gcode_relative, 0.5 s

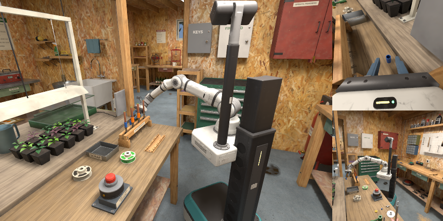R 619 490 841, -32 76 -56, 92 39 0, 44. Base. Camera -722 744 1401, 87 -36 -35, -38 -92 -1

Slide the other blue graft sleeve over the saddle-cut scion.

G91 G1 X-3.5 Y11.3 Z-19.5 A0.0 B0.0 C0.0 S35.5
